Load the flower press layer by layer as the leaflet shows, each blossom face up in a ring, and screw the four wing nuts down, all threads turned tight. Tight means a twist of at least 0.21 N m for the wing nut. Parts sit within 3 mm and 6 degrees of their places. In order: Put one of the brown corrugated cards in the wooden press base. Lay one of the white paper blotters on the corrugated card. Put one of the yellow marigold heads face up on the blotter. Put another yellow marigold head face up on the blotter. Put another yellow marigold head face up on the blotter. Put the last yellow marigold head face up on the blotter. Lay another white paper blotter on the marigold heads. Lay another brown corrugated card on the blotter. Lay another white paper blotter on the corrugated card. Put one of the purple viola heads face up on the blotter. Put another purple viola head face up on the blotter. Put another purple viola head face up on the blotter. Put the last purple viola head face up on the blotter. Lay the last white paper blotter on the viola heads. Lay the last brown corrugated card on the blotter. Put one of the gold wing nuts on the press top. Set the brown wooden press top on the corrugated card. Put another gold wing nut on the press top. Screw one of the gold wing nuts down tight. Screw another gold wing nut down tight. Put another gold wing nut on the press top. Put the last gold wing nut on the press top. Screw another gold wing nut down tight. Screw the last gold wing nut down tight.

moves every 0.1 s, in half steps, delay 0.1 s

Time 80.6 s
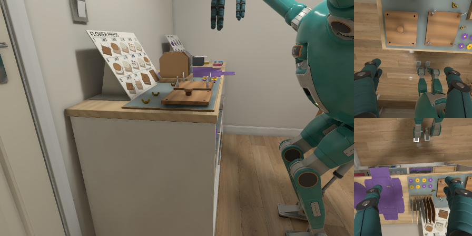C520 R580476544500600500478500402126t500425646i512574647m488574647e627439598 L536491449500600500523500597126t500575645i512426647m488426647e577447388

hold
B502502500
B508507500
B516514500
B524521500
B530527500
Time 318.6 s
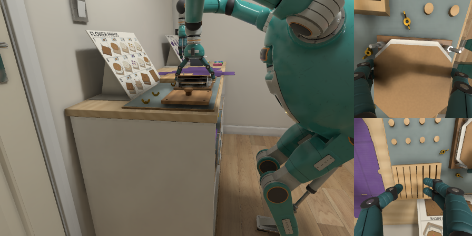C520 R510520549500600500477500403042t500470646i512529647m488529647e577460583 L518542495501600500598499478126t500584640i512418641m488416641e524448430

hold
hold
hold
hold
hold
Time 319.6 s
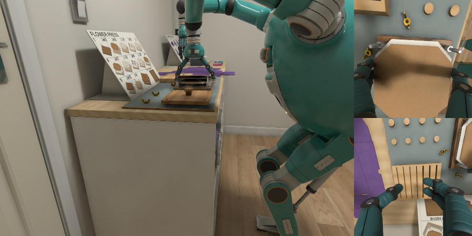C520 R510520549500600500477500403042t500470646i512529647m488529647e577460583 L518542495501600500598499478126t500584640i512418641m488416641e524448430

Lm500504502
hold
hold
hold
hold
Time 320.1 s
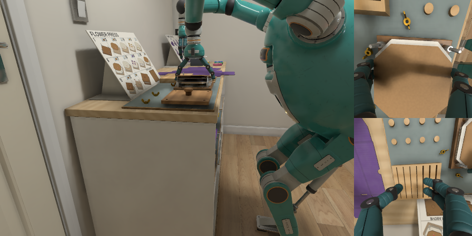C520 R510520549500600500477500403042t500470646i512529647m488529647e577460583 L518542495501600500598499478126t500584640i512418641m488417641e524448430

hold
hold
hold
hold
hold
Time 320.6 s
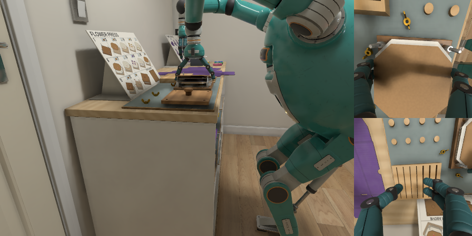C520 R510520549500600500477500403042t500470646i512529647m488529647e577460583 L518542495501600500598499478126t500584640i512418641m488417641e524448430

hold
hold
hold
hold
hold
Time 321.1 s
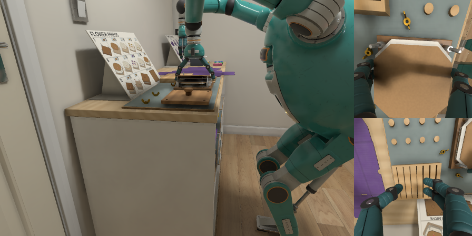C520 R510520549500600500477500403042t500470646i512529647m488529647e577460583 L518542495501600500598499478126t500584640i512418641m488417641e524448430

hold
hold
hold
hold
hold
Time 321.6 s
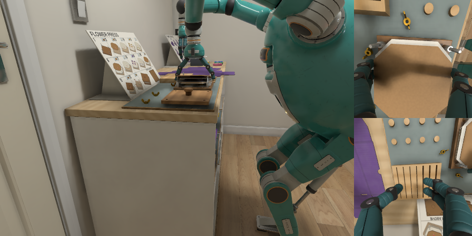C520 R510520549500600500477500403042t500470646i512529647m488529647e577460583 L518542495501600500598499478126t500584640i512418641m488417641e524448430

hold
hold
hold
hold
hold
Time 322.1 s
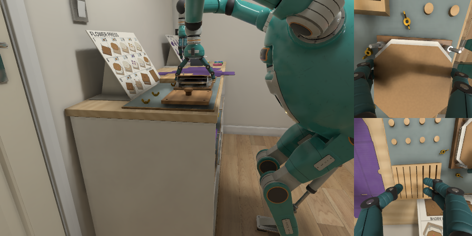C520 R510520549500600500477500403042t500470646i512529647m488529647e577460583 L518542495501600500598499478126t500584640i512418641m488417641e524448430

hold
hold
hold
hold
hold
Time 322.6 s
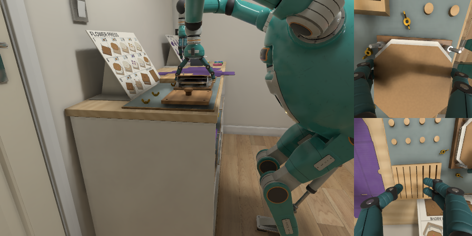C520 R510520549500600500477500403042t500470646i512529647m488529647e577460583 L518542495501600500598499478126t500584640i512418641m488417641e524448430

hold
hold
hold
hold
hold
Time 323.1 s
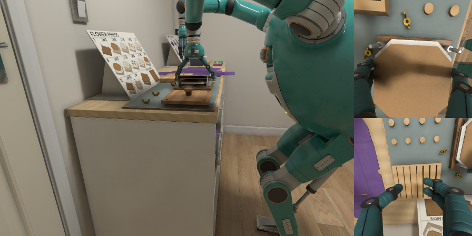C520 R510520549500600500477500403042t500470646i512529647m488529647e577460583 L518542495501600500598499478126t500584640i512418641m488417641e524448430

hold
hold
Li500501501m500505503
hold
hold
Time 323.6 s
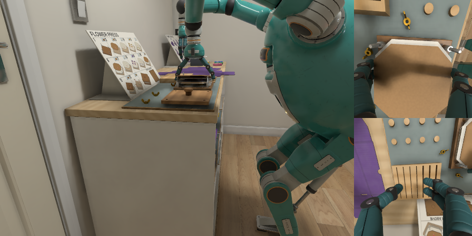C520 R510520549500600500477500403042t500470646i512529647m488529647e577460583 L518542495501600500598499478126t500584640i512417641m488417641e524448430

hold
hold
L500498500
L500494500
L500488500503500500500
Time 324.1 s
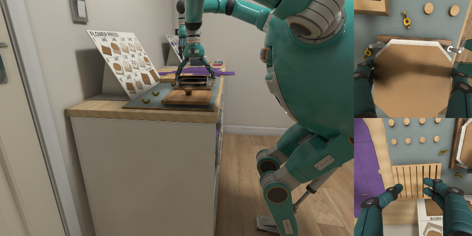C520 R510520549500600500477500403042t500470646i512529647m488529647e577460583 L518542495501600500598499478126t500584640i512417642m488417641e524448430

L500486500510500498500e501488484
L500484503521498495500
L501482504530498492500
L501484504530500492500
L500486503524500495500
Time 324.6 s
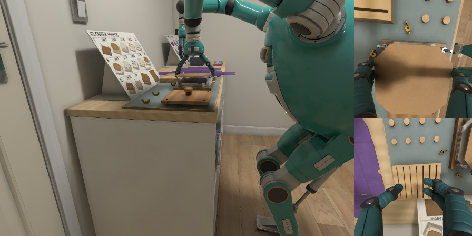C520 R510520549500600500477500403042t500470646i512529647m488529647e577459583 L519538496505598517598499479126t500584640i512417642m488417642e522447419

L500492503514500497500
hold
hold
hold
hold
L501500501494500503500
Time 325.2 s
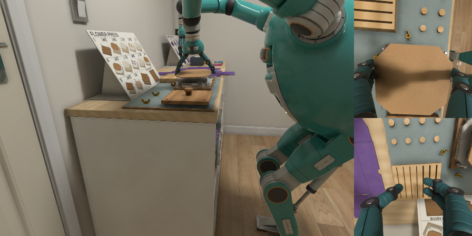C520 R510520549500600500477500403042t500470646i512529647m488529647e577459583 L519536497506596526598499479126t500584640i512417642m488417642e521447415

L501502501489502503500
L501508501489502503500
L503514503492500503500
L501520501
L500522500
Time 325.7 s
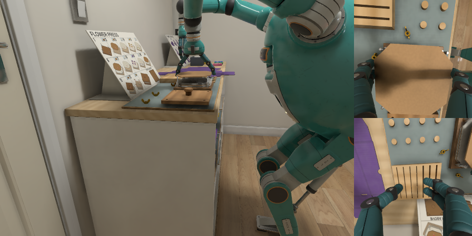C520 R510520549500600500477500403042t500470646i512529647m488529647e577459583 L519539497504598518598500478126t500584640i512417642m488417642e522447421

L500520500m500503501
L500514500
hold
hold
hold
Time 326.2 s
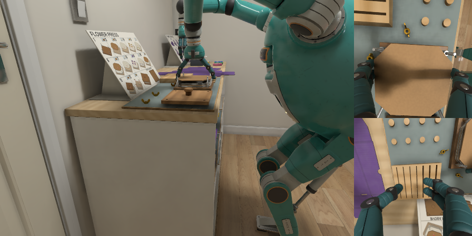C520 R510520549500600500477500403042t500470646i512529647m488529647e577459583 L519542497504598518598500478126t500584640i512417642m488417641e521449422

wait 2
Lt500498501i500501500m500502501
Lt500499500i500500501m500500501
Lt500502499i500498499m500498499
Lt500503498i500497498m500497498
Lt500505497i500496497m500496497
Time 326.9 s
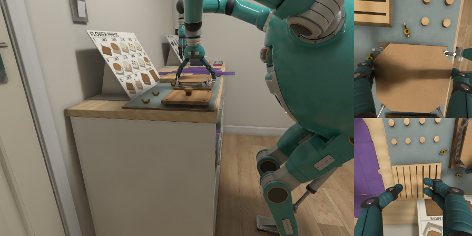C520 R510520549500600500477500403042t500470646i512529647m488529647e577459583 L519542497504598518598500478126t500585639i512416641m488415640e521449422

Lt500505496i500494495m500495496
Lt500504497
hold
hold
hold
L500490500
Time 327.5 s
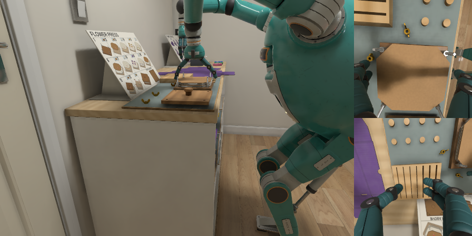C520 R510520549500600500477500403042t500470646i512529647m488529647e577459583 L519542497504598518598500478126t500591635i512410636m488410637e521449422

L500472500e508484494
L499458499e511478491
L499456499
L500466500
hold
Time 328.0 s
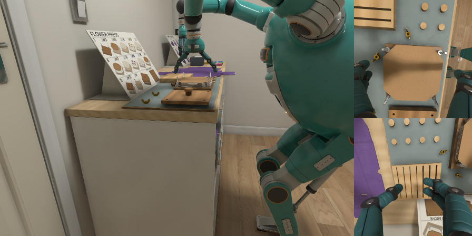C520 R510520549500600500477500403042t500470646i512529647m488529647e577460583 L519534497504598518598500478126t500591635i512410636m488410636e523444419

L500496500
hold
hold
R496502485500504500500 L497498483t500492505i500509506m500509506
R488506466500508500500 L492498465t500489508i500512508m500512508
R481510439500514500500 L488498435497500500500t500490507i500512508m500512508
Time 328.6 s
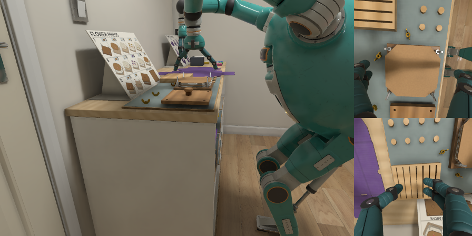C520 R510521547500600500475500403042t500470646i512529647m488529647e574460581 L519532494504598518598500478126t500587638i512414639m488414639e523444415

R473512418500520500500e450490457 L482496410494502500500t500490506i500512506m500512506e503486428
R466516400500524500500e440488441 L479496390492502503500t500489503i500512503m500512503
R465518393500526500500 L478498382489500503500t500491502i500511502m500512502e504504401
R467518396499524501500 L477500377486498503500t500494501i500513501m500513501e504518398
R469518406499518501500 L477500380486498503500i500512500m500512500e508524399
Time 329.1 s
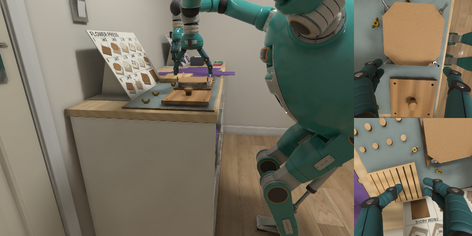C520 R501525522501600500456500410042t500470646i512529647m488529647e558458566 L514532467502599511598500478120t500571645i512433647m488434647e524444391

R473526424497512497500 L479498390486500503500t500496500i500512500m500511500e514522411
R482534444494508492500 L480498403487500502500t500490500i500511500m500511500e519514429
R488544466490504485500 L485500427490500502500t500490500i500512500m500511500
R491550483488500480500 L492500453493500502500t500490500i500512500m500511500
R494544494488498483500 L497502477t500491500i500512500m500511500
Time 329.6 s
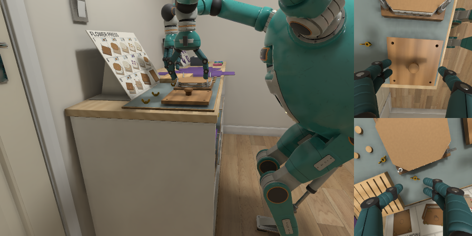C520 R496534506509599495448500414042t500470646i512529647m488529647e548466554 L509532441500600502598500478091t500559646i512452647m488452647e529448373

R497532500490500487500 Lt500491500i500512500m500511500
R501516501494500492500 Lt500491500i500512500m500512500e497506500
Lt500490500i500505500m500505500
R500500500 Lt500490500i500505500m500505500
Lt500490500m500504500
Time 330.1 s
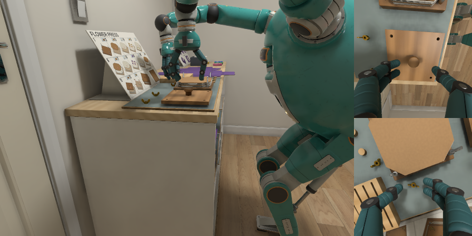C520 R496539505518598489449500414042t500470646i512529647m488529647e546471554 L509532439500600500598500478062t500545646i512466647m488465647e529448372

Lt500489500
Lt500497499i500504499m500505499
Lt500488497i500511498m500511497
Lt500496499i500502499m500502499
R500502500 L500502500t500490498i500505499m500505499
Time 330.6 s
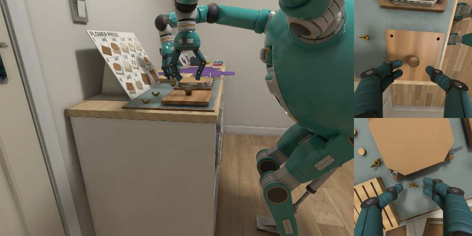C520 R496540506518598489449500414042t500470646i512529647m488529647e546471554 L509532439500600500598500478039t500531644i512474646m488475645e529448372

R497510500 L503512500t500501501i500497501m500497501
R497520500 L504524501500502500500t500501501i500497501m500496501
R497526500 L504534501m500496501
R499528501 L503538500
R500526500 L503534500
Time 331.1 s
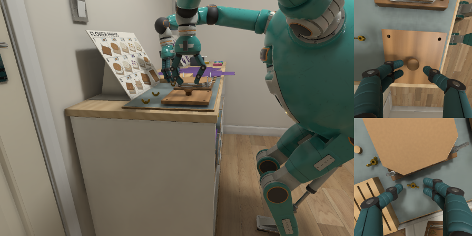C520 R495544506518598489449500414042t500470646i512529647m488529647e545474554 L509537439500600500597500477041t500530645i512472646m488472646e526451373

R501520499 L500522500
R500510500e499496496 L501512499
R500504500e501494499
L500500500
R500500500500502500500
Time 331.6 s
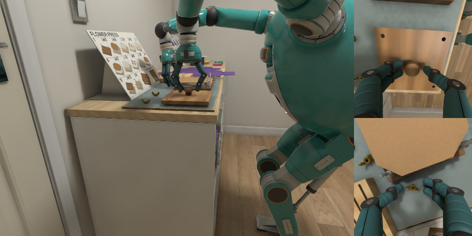C520 R495548506518598489449500414042t500470646i512529647m488529647e545475553 L510542439500600500597500477041t500530645i512472646m488471646e525452374

hold
R500500500
Rt500504500i500495500m500495500
Rt500505500m500494500
Rt500505500i500494500m500494500
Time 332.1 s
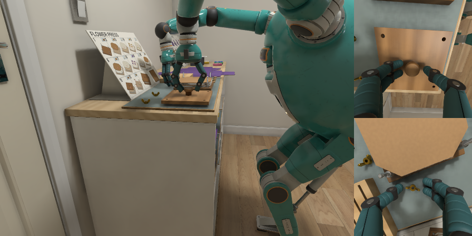C520 R495548506518598489448500414035t500473645i512526647m488526647e545474553 L510542439500600500597500477041t500530645i512472646m488471646e525452374

Rt500505500i500494500m500494500
Rt500502499i500498499m500498499
Rt500503499i500498499m500497499
R500498500t500503499i500498499m500497499
R500492500
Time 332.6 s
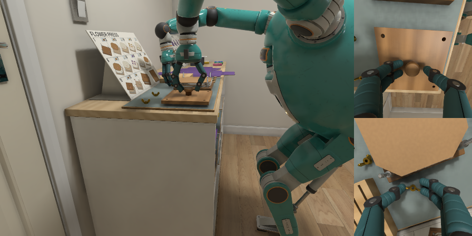C520 R495548506518598489448500414027t500477645i512521646m488522647e545474553 L510542439500600500597500477041t500530645i512472646m488471646e525452374

R501480501500496500500i500499500
R503456503500484500500t500502500
R509436506500468500500
R516426513501446499500
R523426519501426499500e511462500
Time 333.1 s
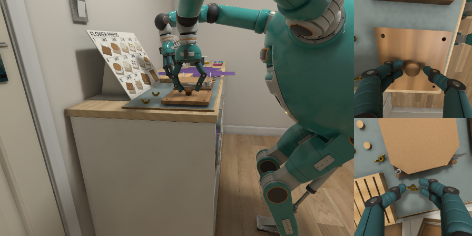C520 R497535507520598494471500404026t500477645i512520646m488522647e546469554 L510542439500600500597500477041t500530645i512472646m488471646e525452374

R532442528501410499500e517466511
R542464535501402499500e520478525
R549484542500398497500e527488541
R552494545500398497500e533492549
R554498544501396499500e539490552
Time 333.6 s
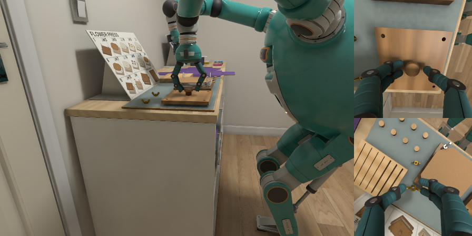C520 R509526518517598512558500419026t500477645i512520646m488522647e553463562 L510542439500600500597500477041t500530645i512472646m488471646e525452374

R553498543500396500500e546490556
R554498544500396497500
R554498547500398497500
R554498547500398497500
R553498546500398497500e574500561
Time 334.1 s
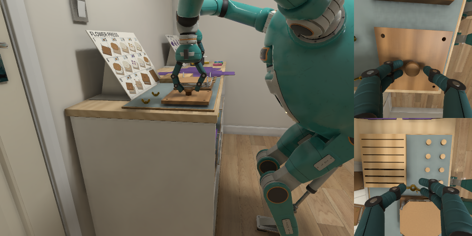C520 R523525531499598521600501503026t500477645i512520646m488522647e568463578 L510542439500600500597500477041t500530645i512472646m488471646e525452374

R552498545499402499500e584502560
R550498543500410500500e588506555
R543500539501428499500e580506544
R534502531500452497500
R522504521500474497500
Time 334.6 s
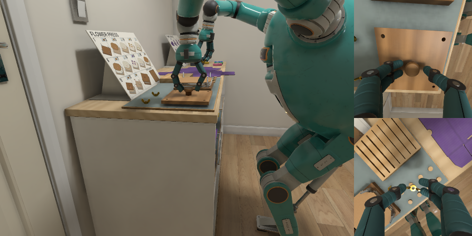C520 R536525541485598515572500570026t500477645i512520646m488522647e590464591 L510542439500600500597500477041t500530645i512472646m488471646e525452374

R511502511
R504502504500498500500
hold
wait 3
Lt500492500i500508500m500508500
Lt500489500i500511500m500511500
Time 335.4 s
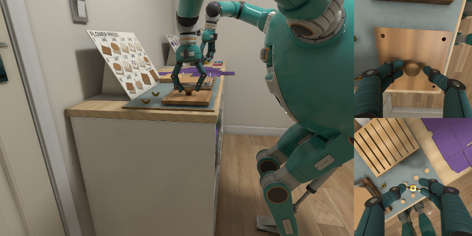C520 R537525543485598514568500573026t500477645i512520646m488522647e593464592 L510542439500600500597500477038t500528645i512473646m488473646e525452374

Lt500492500i500507500m500508500
Lt500496499m500503499
Lt500494497i500504498m500505498
Lt500489496i500508497m500509497
L500496500
L500486500t500493498i500504499m500507498
L499472501
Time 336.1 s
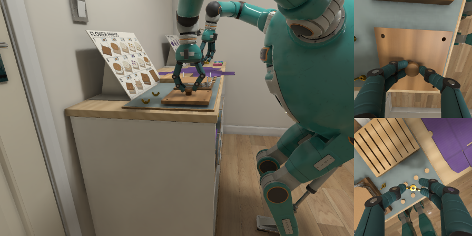C520 R537525543485598514569500573026t500477645i512520646m488522647e593464592 L510541439500600500597500477022t500520644i512482645m488479646e526452373

L500456500
L500442503t500493498i500504499e517476497
L502434510t500491497i500505499m500508498
L505444524t500490496i500506498m500509497
L508462544t500490496i500507498m500510497
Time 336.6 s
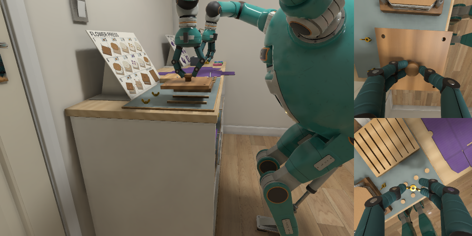C520 R537525543485598514569500573026t500477645i512520646m488522647e593464592 L510526442500600500597500478022t500520645i512482646m488479646e529446373

L511478563t500489496i500508498m500511497
L514492580e480482578
L517500592i500507498e480484589
R500500500 L517504595e483490592
L517504592e487496591
